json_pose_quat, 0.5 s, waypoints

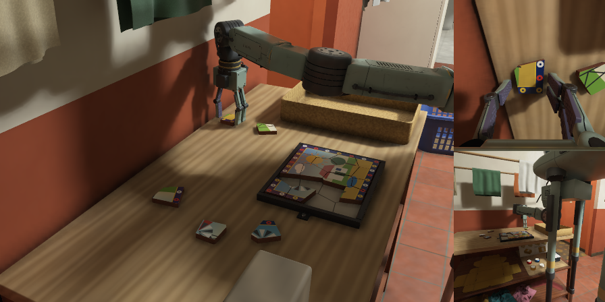R 838 -213 25, 0 0 -100, -90 43 0, 66. Base. Camera 646 1018 560, 14 -87 -47, -99 -16 0
{"arm": {"position": [0.838, -0.213, 0.025], "rotation": [0.000, 0.533, -0.846, 0.001], "gripper": 0.066}, "base": [0.000, 0.000, 0.000]}

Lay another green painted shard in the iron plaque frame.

{"arm": {"gripper": 0.043}}
